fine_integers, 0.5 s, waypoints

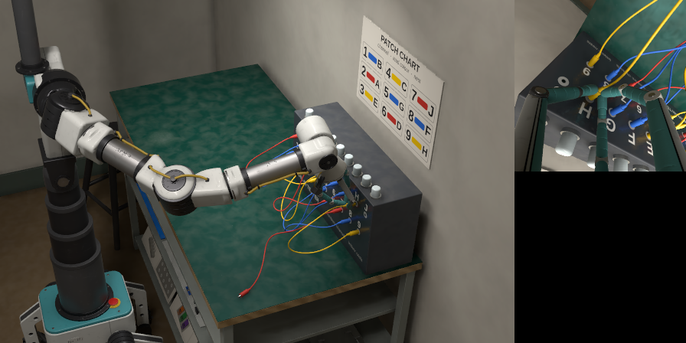R 704 -505 201, 40 8 -91, -18 98 1, 4, tips 0 -11 196, 3 6 196, -4 6 198. Base. Camera -79 -1931 1489, 28 76 -59, 94 -35 0
70429,-50517,20088,-2493,27082,624,372,0,-1056,19647,300,577,19648,-441,635,19808,0,0,0

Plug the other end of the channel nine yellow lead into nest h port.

71400,-50421,20187,-1905,26789,3081,3057,0,1276,18667,-2254,-1322,18144,2254,-1365,18116,18,-9,2
